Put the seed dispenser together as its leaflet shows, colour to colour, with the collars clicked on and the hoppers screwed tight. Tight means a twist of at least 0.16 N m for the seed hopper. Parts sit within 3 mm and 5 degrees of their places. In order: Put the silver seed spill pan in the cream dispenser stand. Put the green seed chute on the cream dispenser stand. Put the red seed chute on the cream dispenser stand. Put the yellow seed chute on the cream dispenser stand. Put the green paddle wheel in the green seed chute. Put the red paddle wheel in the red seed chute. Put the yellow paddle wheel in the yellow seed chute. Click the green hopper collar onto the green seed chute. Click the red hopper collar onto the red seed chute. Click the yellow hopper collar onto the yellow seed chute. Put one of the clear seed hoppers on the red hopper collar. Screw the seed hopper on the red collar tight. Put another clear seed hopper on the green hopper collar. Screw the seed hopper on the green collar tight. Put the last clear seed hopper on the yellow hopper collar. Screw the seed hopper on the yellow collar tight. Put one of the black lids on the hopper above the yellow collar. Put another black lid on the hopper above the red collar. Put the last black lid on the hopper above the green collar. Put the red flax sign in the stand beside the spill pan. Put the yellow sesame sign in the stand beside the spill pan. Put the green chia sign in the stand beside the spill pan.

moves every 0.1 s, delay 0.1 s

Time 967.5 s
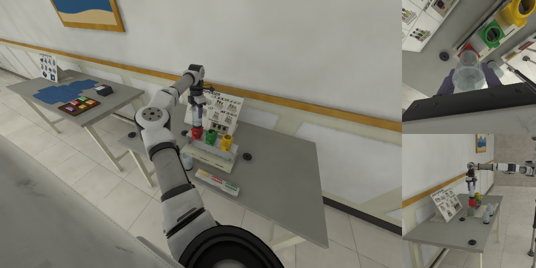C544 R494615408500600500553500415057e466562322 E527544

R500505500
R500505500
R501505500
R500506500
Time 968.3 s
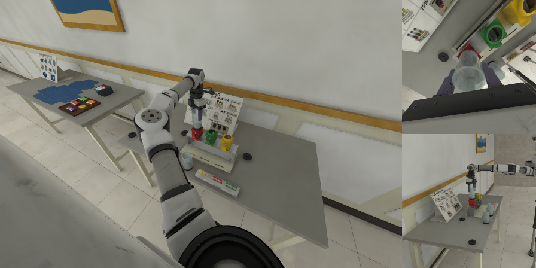C544 R494618408500600500553500415057e465564322 E527544

hold
hold
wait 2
R500501500500522500500
R500501500500543500500
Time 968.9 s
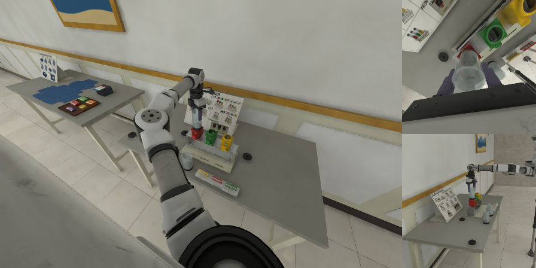C544 R494618408500600500551500414057e465564322 E527544

R500501500500554500500
R500501500500555500500
R500501500500555500500
R500501500499555500500
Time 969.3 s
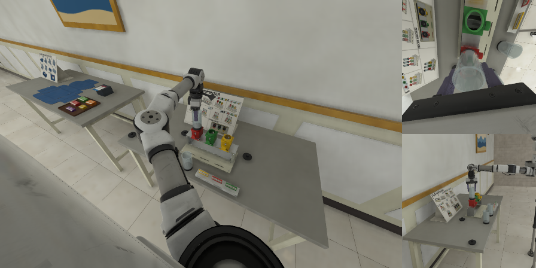C544 R494618408500600501478501402057e465565322 E527544

R500501500499555500500
R500501500500556500500
R500501500500556500500
R500501500499555500500
